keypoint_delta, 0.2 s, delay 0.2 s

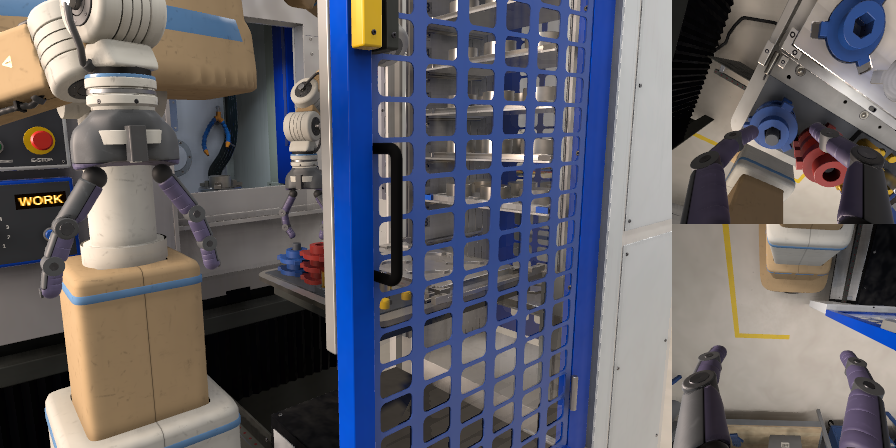R -193 120 471, 0 100 0, 81 0 59, 126, tips 0 -74 146, 0 74 147. L -70 214 1123, 0 100 -1, 94 -1 -34, 58, tips 0 38 146, 0 -37 146. Base. Camera 304, 0 17 99, 100 2 0

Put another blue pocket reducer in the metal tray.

R500500500 L479508486504500508491499496t500500500i500500500 B500500500
